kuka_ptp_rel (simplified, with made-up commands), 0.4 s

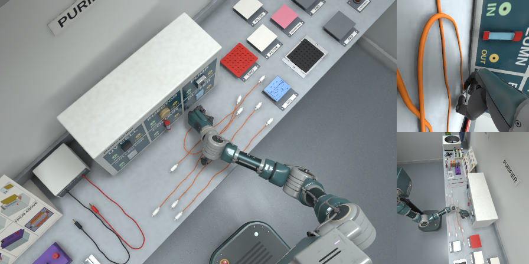R joints 23 14 -31 79 -26 -57 -2, 650 -193 4, 30 -71 -64, 91 41 -2, 6, tips 17 32 106, 18 63 108, 6 43 74, -10 40 66, -21 39 59. Torso joints 795. Base. Camera 292 161 1483, 20 -19 -96, -66 -76 1

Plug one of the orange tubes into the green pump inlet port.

GRIP(0.4)
SET_thumb({thumb_x 0.5, thumb_y 2.7, thumb_z 0.1})
SET_index({index_x 0.9, index_y -3.9, index_z 0.4})
